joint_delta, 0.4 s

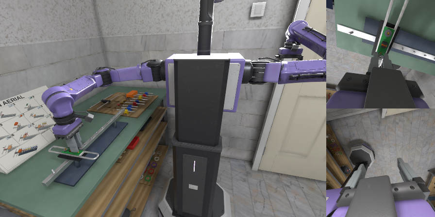R joints 77 105 129 122 -15 -143 78, 322 -442 1066, 0 0 -100, 0 -100 0, 94. L joints 103 106 -105 90 131 -114 -60, -367 458 909, 0 1 -100, 99 15 0, 16. Torso joints 703. Base. Camera -732 -41 1315, 85 28 -45, 28 -96 -5

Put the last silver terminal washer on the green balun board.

L510503504493490516501484 B500500500
